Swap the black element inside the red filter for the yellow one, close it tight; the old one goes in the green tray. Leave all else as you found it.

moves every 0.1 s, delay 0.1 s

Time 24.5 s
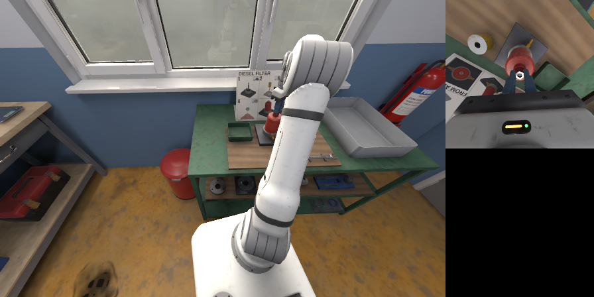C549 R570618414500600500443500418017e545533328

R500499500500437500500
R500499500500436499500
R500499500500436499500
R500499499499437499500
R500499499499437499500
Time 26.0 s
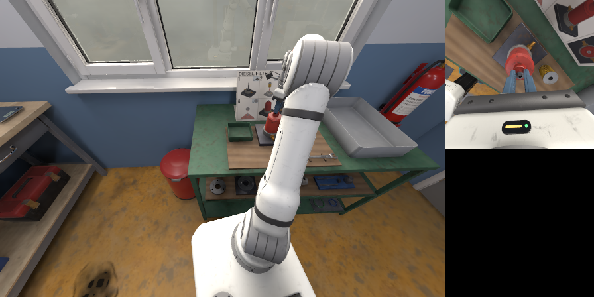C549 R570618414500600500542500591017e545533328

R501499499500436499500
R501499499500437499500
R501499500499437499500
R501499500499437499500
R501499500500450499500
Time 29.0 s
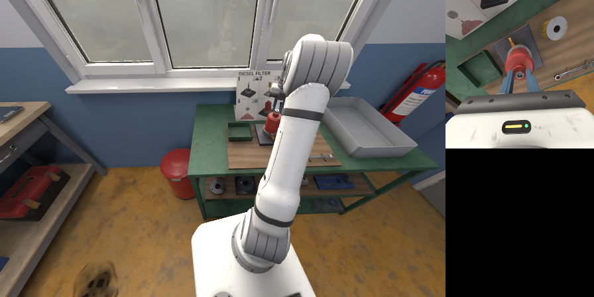C549 R570618414500600500585500448026e545533328

R500499500500562500500
R500500500500562500500
R500500500500563501500
R500500500501563500500
R500499500501562500500
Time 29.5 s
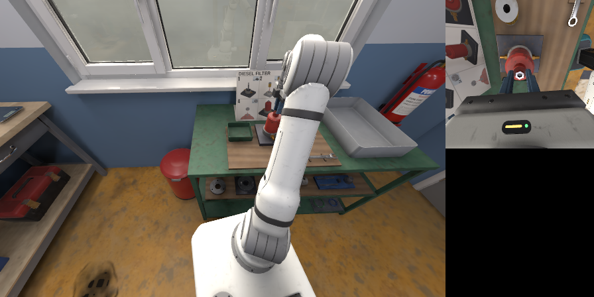C549 R570618414500600500492500400026e545533328

R500500500501562500500
R500500500500562501500
R500500499500558501487
R500499500500538500500
R500500500500516500500
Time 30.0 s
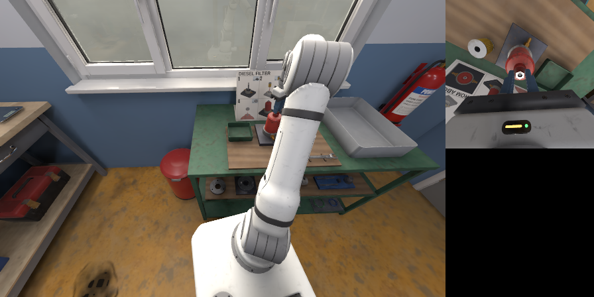C549 R570618414500600500414500449017e545533328

hold
R500499500501496500500
R500499500500475499495
R500499500500453499500
R500499500500441500500
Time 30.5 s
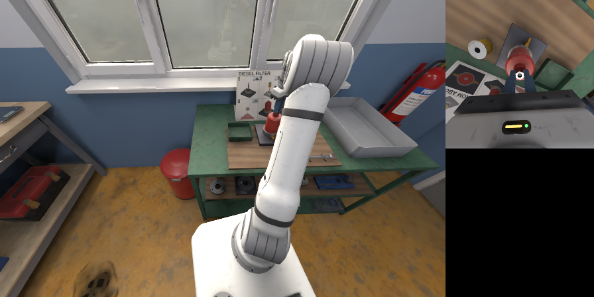C549 R570618414500600500432500427017e545533328

R500499500500438500500
R500499500500438500500
R499499500500438500500
R499499500500438499500
R499499499499437499500
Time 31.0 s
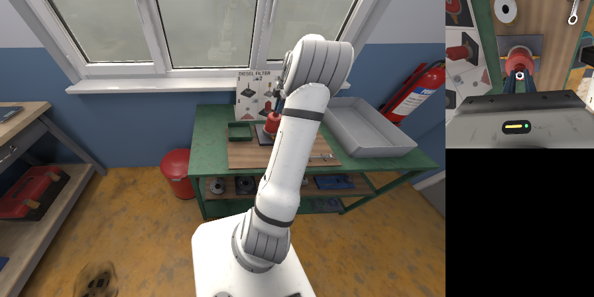C549 R570618414500600500533500406017e545533328

R499499499499437499500
R500499499499438500500
R500499499499438500500
R500499499499438500500
R500499499499437499500
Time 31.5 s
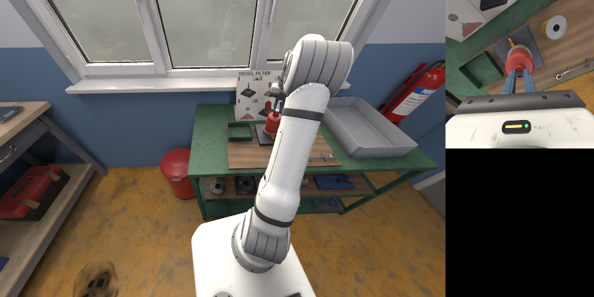C549 R570618414500600500599500486017e545533328

R500499499499437499500
R500499499500438499500
R501499499500438500500
R501499499499438499500
R501499499499438499500
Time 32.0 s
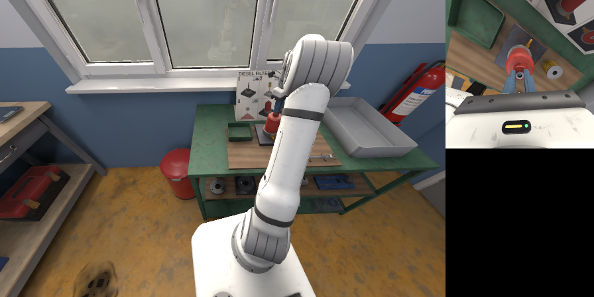C549 R570618414500600500558500581017e545533328

R501499499500438499500
R501499499500437500500
R501499499500437499500
R501499500500438499500
R501499500500438499500
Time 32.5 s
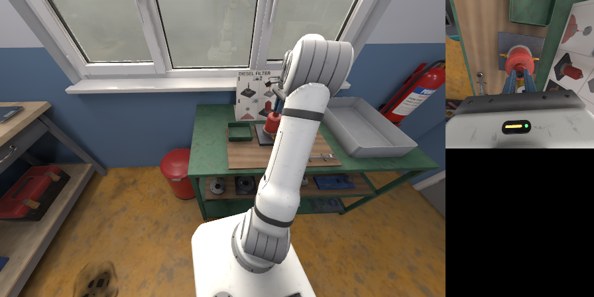C549 R570618414500600500455500589017e545533328

R501499500500442500510
R501499500500462500509
R501500500500484499500
R500500500
R499500500500504500500
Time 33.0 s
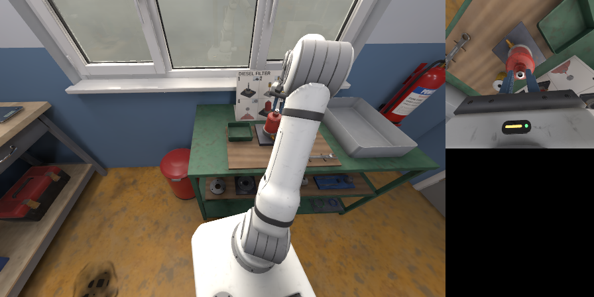C549 R570618414500600500414500551026e545533328

R500500500500525500500
R500500500500547500500
R500500500500559500500
R500499500501562501500
R501500500501563501500
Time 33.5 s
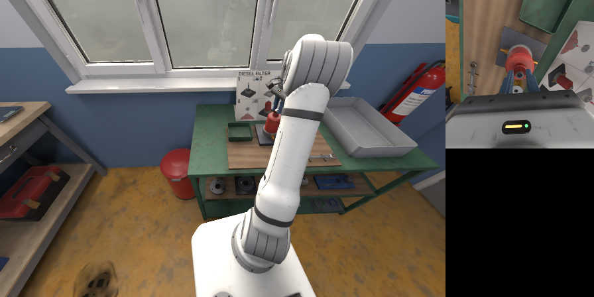C549 R570617414500600500472500596026e545533328

R500500499500563500500
R500500500500562500500
R499500500500562500500
R500499500500562501500
R500500500500562501500
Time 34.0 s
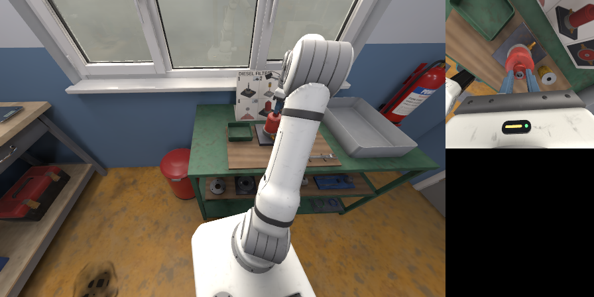C549 R570617414500600500573500569026e545533328

R500500500500562500500
R500500499500562500500
R500499500500563500500
R501500500501563500500
R500500500501562500500
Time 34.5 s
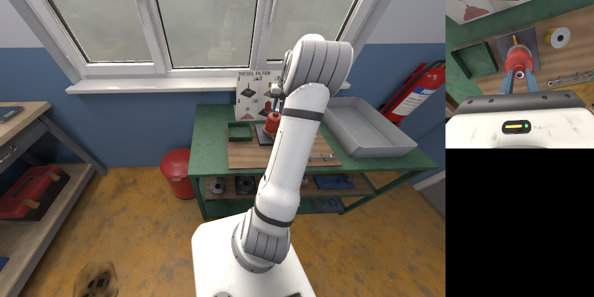C549 R570617414501600500594499467026e545533328

R500500499501562501500
R500499500500562501500
R500500500500562501500
R499500500500562500500
R500500500500563500500
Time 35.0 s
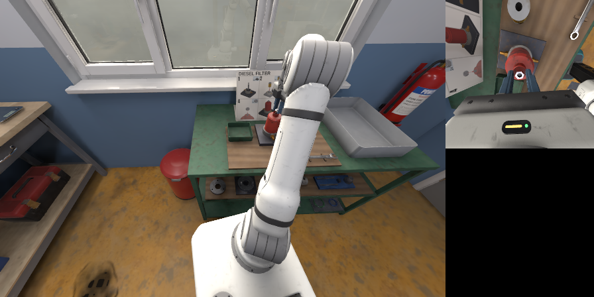C549 R570618414500600500515500401026e545533328

R500499500500563500500
R500500500501562500500
R500500500501562500500
R500500500501558500500
R501500500500538500500
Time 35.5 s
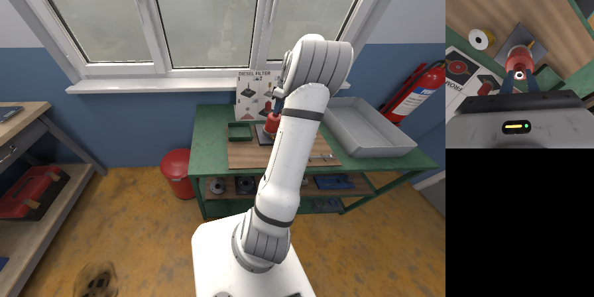C549 R570617414500600500420500440026e545533328

R500500499500516500500
hold
R500499500
hold
R500500500500500500487
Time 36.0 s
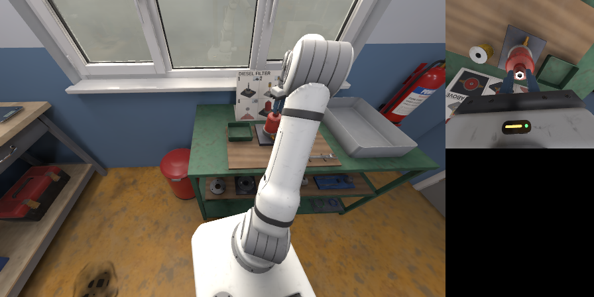C549 R570617414501600500412500452026e545533328

hold
R500500500
hold
hold
R500499500500499500495
R500499500500486500500
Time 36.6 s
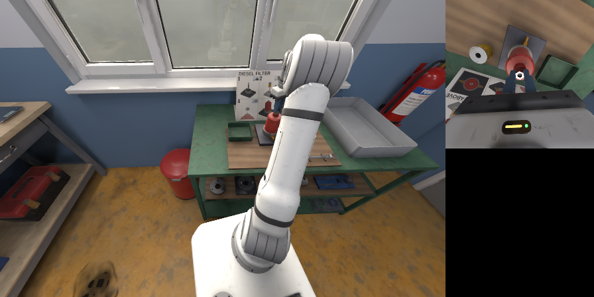C549 R570618414500600500412500452017e545533328

R500499500500463500500
R500499500500445500500
R500499500500438500500
R500499500500437500500
R500499500500437499500
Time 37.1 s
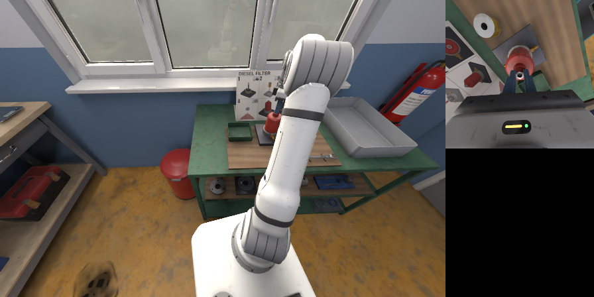C549 R570617414500600500481500402017e545533328

R500499500500437499500
R500499500499437499500
R500499499499437500500
R500499499499436500500
R500499499500436499500
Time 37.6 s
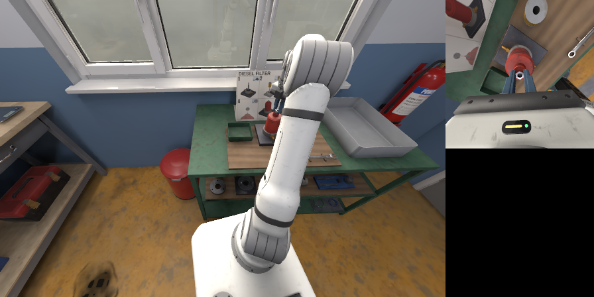C549 R570617414500600500579500439017e545533328

R500499499500437499500
R500499499499437499500
R500499499499437499500
R500499499499437499500
R500499499499437499500
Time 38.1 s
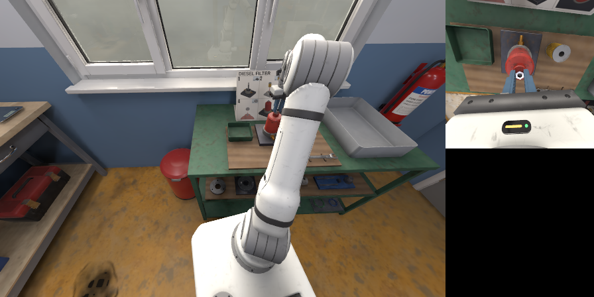C549 R570617414500600500590500543017e545533328

R501499499500436499500
R501499499500436500500
R501499499500437500500
R501498499500437499500
R501498499500450499500
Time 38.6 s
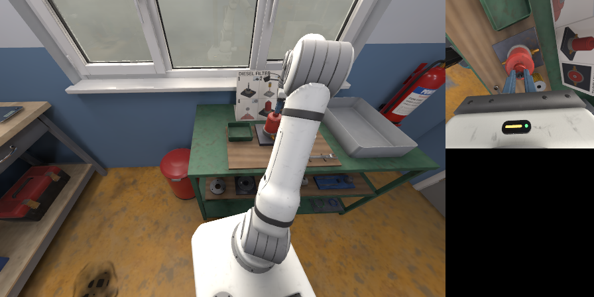C549 R570617414500600500501500600017e545533327

R501497499500473499500
hold
hold
hold
R500501501
R500502500500500500510
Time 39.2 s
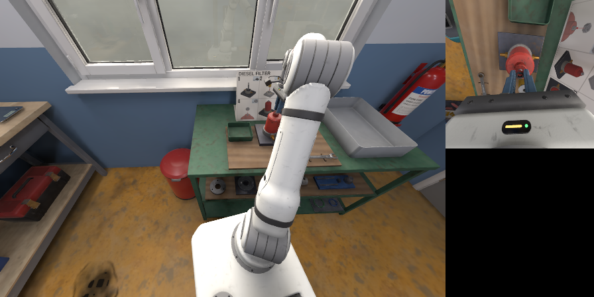C549 R570617414500600500478500598017e545533327

R500502500500500500509
hold
hold
R500500500500504500500
R500500500500523500500
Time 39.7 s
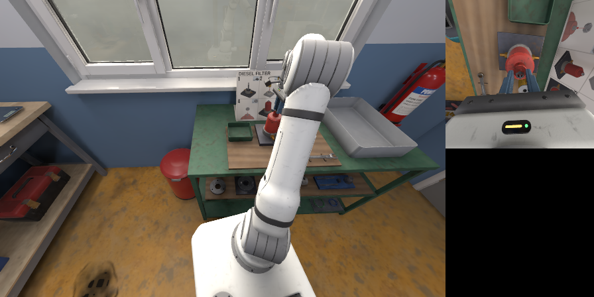C549 R570617414500600500479500598026e545533327

R500500500500545500500
R500499500500557501500
R500499500500560501500
R500500500500560500500
R500500500500560500500
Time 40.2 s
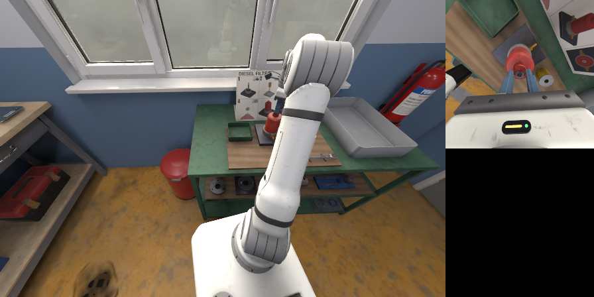C549 R570617414500600500565500576026e545533328

R499500500500560500500
R500500499501560500500
R500500500501559500500
R500500500500556501487
R500499500500537501500
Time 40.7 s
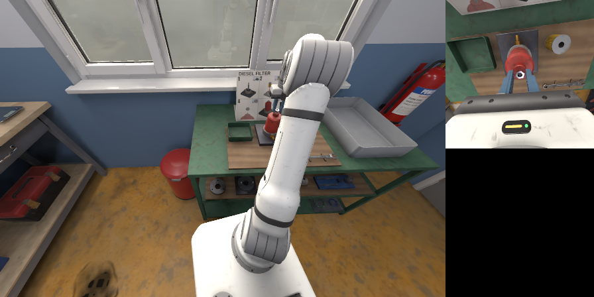C549 R570617414500600500599500483022e545533328

hold
hold
R500500500500496500500
R500500500500477500495
R500500500500455500500
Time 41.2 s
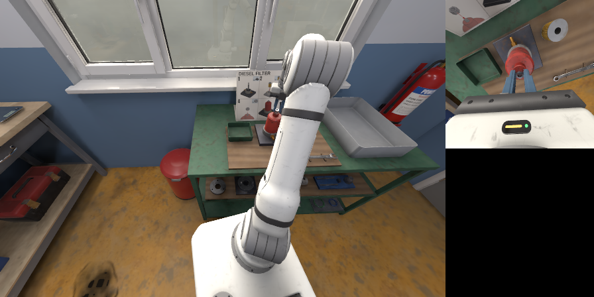C549 R570617414500600500598500481017e545533328

R500500500500443500500
R501500500500441499500
R500499500500440499500
R500499500500440499500
R500499500499440500500
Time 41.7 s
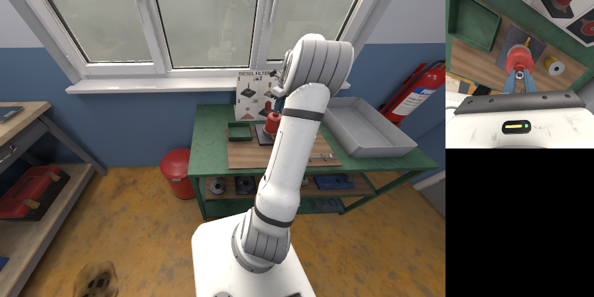C549 R570617414500600500567500574017e545533328

R500500500499440500500
R500500500500440500500
R500500499500444500500
R500498499500464499500
R500497500500485500500
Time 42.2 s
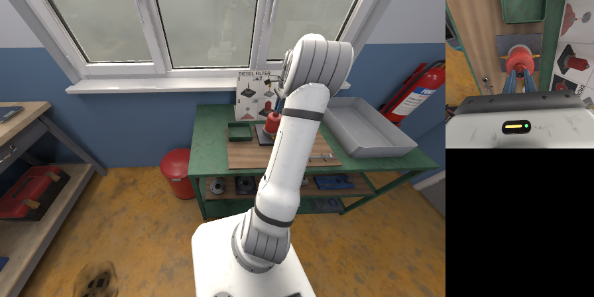C549 R570617414500600500480500598017e545533328

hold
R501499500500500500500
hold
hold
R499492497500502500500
